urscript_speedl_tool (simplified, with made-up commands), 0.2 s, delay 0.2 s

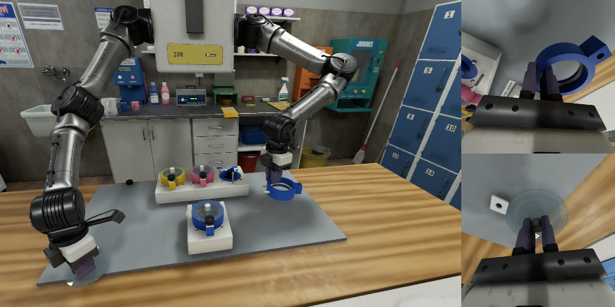R -343 469 350, 0 100 0, 83 0 -55, 14. L 152 374 620, 0 100 0, 53 0 -85, 12. Base. Camera 504, 1 42 91, 100 -2 0

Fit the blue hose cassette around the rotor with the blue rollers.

right: speedl(in_tool([0.000, 0.000, 0.000, 0.00, 0.00, 0.00]), a=5)
right: rq_move(255)
left: speedl(in_tool([-0.027, -0.088, -0.038, -0.01, 0.00, 0.73]), a=5)
left: rq_move(255)
set_base([0.000, 0.000, 0.00])
